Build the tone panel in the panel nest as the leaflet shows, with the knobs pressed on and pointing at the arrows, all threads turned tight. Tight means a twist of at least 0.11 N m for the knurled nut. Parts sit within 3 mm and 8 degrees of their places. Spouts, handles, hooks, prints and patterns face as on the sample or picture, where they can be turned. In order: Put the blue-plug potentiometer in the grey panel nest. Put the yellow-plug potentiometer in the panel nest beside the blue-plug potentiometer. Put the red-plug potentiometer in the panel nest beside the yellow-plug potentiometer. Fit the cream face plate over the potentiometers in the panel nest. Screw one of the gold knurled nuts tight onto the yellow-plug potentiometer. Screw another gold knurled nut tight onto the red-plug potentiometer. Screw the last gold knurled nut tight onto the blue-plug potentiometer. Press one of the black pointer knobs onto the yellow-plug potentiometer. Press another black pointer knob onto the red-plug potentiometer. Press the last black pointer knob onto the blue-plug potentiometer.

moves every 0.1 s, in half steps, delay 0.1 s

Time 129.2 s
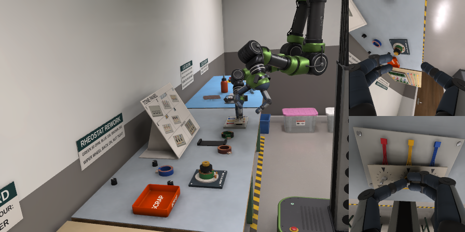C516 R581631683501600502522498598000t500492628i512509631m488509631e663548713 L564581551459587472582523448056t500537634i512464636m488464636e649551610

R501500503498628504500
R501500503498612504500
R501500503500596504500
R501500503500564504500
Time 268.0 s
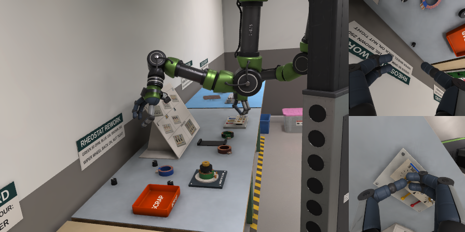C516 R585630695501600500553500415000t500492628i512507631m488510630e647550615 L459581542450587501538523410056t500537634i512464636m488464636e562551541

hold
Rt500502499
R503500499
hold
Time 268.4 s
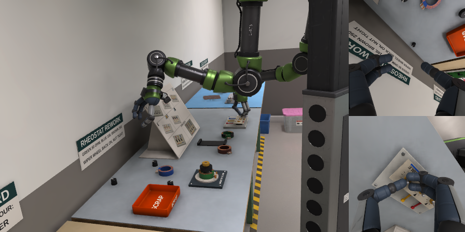C516 R585631695501600500553500415000t500491628i512507631m488510630e647550616 L459581542450587501538523410056t500537634i512464636m488464636e562551541

R503500499500506500500
R503500499500534500500
R503500499500566500500
R503500499502592501500
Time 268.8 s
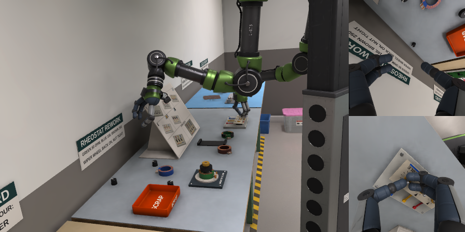C516 R585631695501600500544499410000t500491628i512507631m488510630e646550616 L459581542450587501538523410056t500537634i512464636m488464636e562551541

R503500499502612501500
R504500500502628501500
R504500500502638501500t500503499m500495498
R504500500502644501500
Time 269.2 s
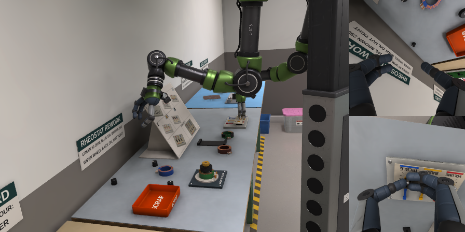C516 R585631695500600500470500405000t500491628i512507631m488510630e639549621 L459581542450587501538523410056t500537634i512464636m488464636e562551541

R503500499503646499500i500499499
R503500499500648500500
R503500499500648500500
R503500499500648500500
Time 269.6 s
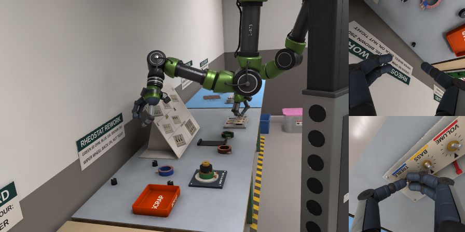C516 R585631695499600501413500451000t500491628i512507631m488510630e631545629 L459581542450587501538523410056t500537634i512464636m488464636e562551541

R503500499498648499500
R503498499498646499500
R503498499497646501500
R503500499499648502500
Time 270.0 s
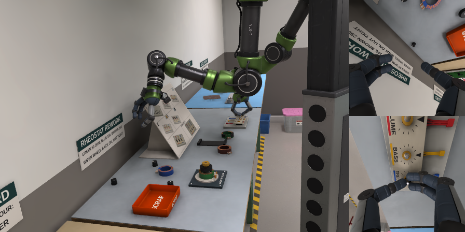C516 R585631694500600501411500545000t500492628i512508631m488510631e621537644 L459581542450587501538523410056t500537634i512464636m488464636e562551541

R503500499499648502500
R500500500499648502500
R500500500499648502500
R500500500501648503500
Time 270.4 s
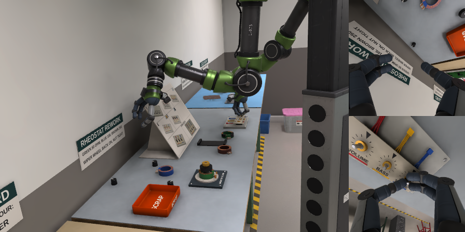C516 R585631694501600501476499597000t500492628i512508631m488510631e625537647 L459581542450587501538523410056t500537634i512464636m488464636e562551541

R500500500501648503500
R502500501501648503500
R502500501500650504500
R502500501503650504500
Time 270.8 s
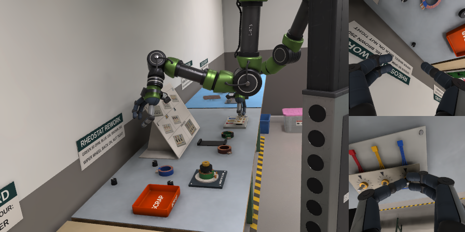C516 R585631694502600500549499587000t500491628i512507631m488509631e633542642 L459581542450587501538523410056t500537634i512464636m488464636e562551541

R502500501503650504500
R502500501503648504500
R502500501503646504500
R504500502504644502500
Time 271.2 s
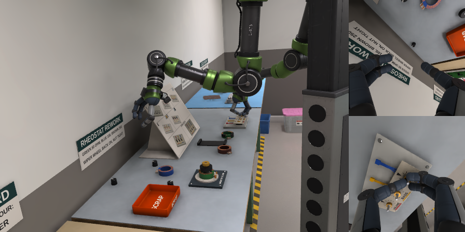C516 R585631694502600499600498508000t500491628i512507631m488509631e643548625 L459581542450587501538523410056t500537634i512464636m488464636e562551541

R502500501505630503500
R502500501505616503500
R502500501505600503500
R502500501505570503500
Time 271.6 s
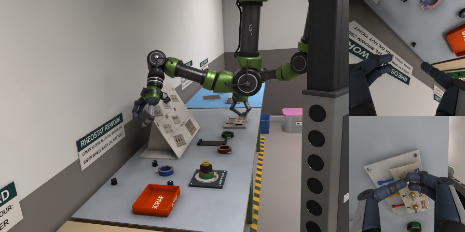C516 R585631695502600499584498446000t500491628i512507631m488509631e646550618 L459581542450587501538523410056t500537634i512464636m488464636e562551541

R502500501504538502500
R504500502504514502500
hold
hold
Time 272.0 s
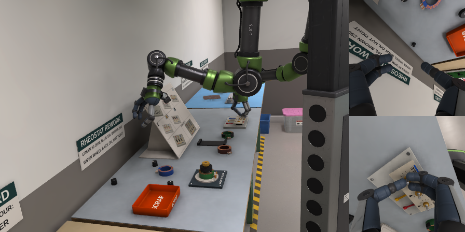C516 R585631695500600500569499428000t500491628i512507631m488509631e647550616 L459581542450587501538523410056t500537634i512464636m488464636e562551541

R503500499500500500500
hold
hold
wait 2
Rt500501499m500498499
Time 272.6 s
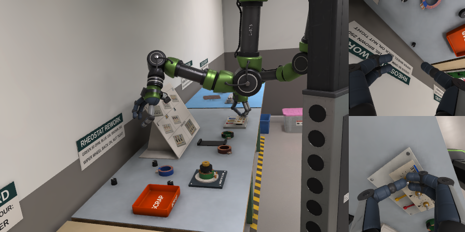C516 R585631695501600499569499428000t500491628i512507631m488509631e647550616 L459581542450587501538523410056t500537634i512464636m488464636e562551541

Rt500499500i500501500m500501500
Rt500498500i500502500m500502500
Rt500497500i500504500m500504500
Rt500496500i500505500m500505500
Rt500496500m500503500
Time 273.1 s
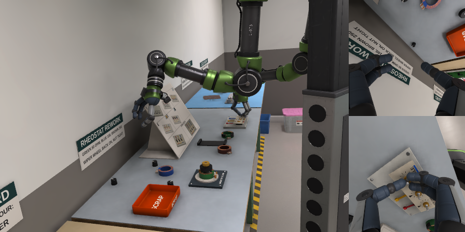C516 R585631695501600499569499428003t500489628i512509631m488511630e647550616 L459581542450587501538523410056t500537634i512464636m488464636e562551541

Ri500504500
R500498500t500498501
R500496500502476501500
R500494500502444501500
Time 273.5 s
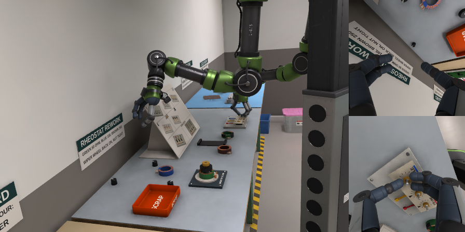C516 R585631695501600500569499428011t500485629i512513631m488514630e647550616 L459581542450587501538523410056t500537634i512464636m488464636e562551541

R502492501500414500500
R502492501500392500500
R500494500500376500500
R500494500499364502500
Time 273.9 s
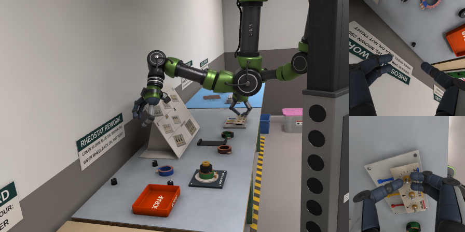C516 R585630694502600500592499462012t500485629i512514631m488514630e646550619 L459581542450587501538523410056t500537634i512464636m488464636e562551541

R500496500499356502500
R500496500499354502500
R501498498499352502500
R501498498498352499500
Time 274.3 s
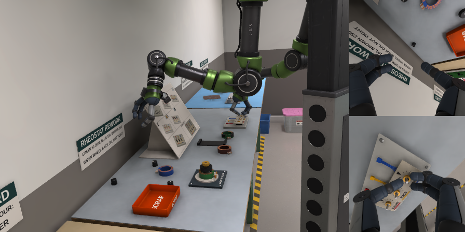C516 R585630695501600501591499541012t500485629i512514631m488514630e641547630 L459581542450587501538523410056t500537634i512464636m488464636e562551541

R504498497498352499500
R504498497498354499500
R504498497499354497500
R504498497499354497500
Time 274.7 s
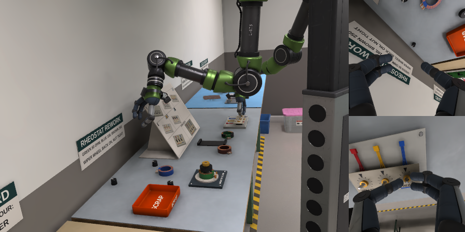C516 R585630694499600501517499599012t500485629i512514631m488514630e630540644 L459581542450587501538523410056t500537634i512464636m488464636e562551541

R503498499499352497500
R503498499499352497500
R503498499499352497500
R503498499499354497500
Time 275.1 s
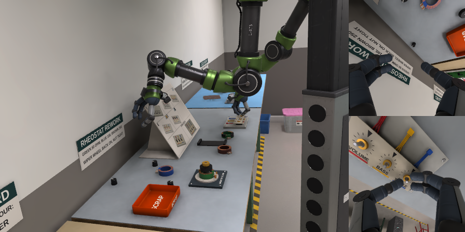C516 R585630695499600501444499583012t500485629i512514631m488514630e623536647 L459581542450587501538523410056t500537634i512464636m488464636e562551541

R503498499499354497500
R503498499501354498500
R503498499501352498500
R503498499501352498500
